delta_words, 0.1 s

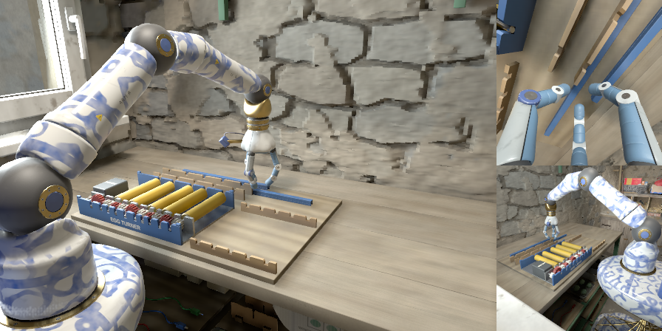R 18 382 992, 0 100 1, 50 -1 86, 34, tips 0 -25 146, 22 12 146, -22 12 147. Base. Camera 433, -1 32 95, 100 3 0

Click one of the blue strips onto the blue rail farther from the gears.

R down 4 open 1t500500500i500500500m500500499 B500500500
